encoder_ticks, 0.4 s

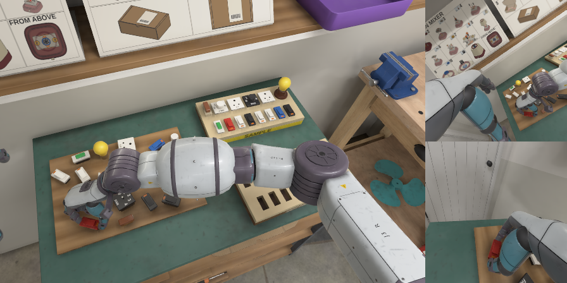R joints 96 11 -88 84 -103 47 -160, 678 277 43, -22 14 -97, 55 83 -1, 29, tips 22 24 153, 22 92 154, 8 54 90. L joints 87 62 -28 123 70 -105 44, 610 330 412, 0 0 -100, -100 0 0, 119, tips 22 14 152, 30 -130 154, 6 -130 154. Torso joints 483. Base. Camera 311 92 862, 52 -24 -82, -35 -94 5
3137,2177,1042,2998,871,2587,226,29,22,24,153,22,92,154,8,54,90,3035,2752,1728,3450,2844,856,2548,119,22,14,152,30,-130,154,6,-130,154,483,0,0,2048

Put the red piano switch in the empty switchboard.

3169,2259,1053,3117,828,2617,345,13,24,54,146,26,62,147,8,54,84,3036,2751,1727,3451,2844,855,2549,119,22,14,152,30,-130,154,6,-130,154,483,0,0,2048
